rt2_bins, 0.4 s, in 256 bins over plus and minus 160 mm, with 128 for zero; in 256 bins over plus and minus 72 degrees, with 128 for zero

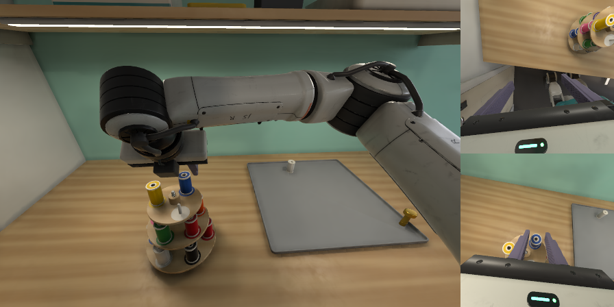R 519 -42 226, 62 -16 -77, -25 -97 0, 41. L 370 269 297, 0 0 -100, 0 -100 0, 128. Base. Head -20 30. Camera 155 -31 473, 81 -29 -50, -34 -94 0

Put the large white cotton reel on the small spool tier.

0 145 78 138 129 130 129 172 128 128 128 128 128 128 0 128 128 128 128 128
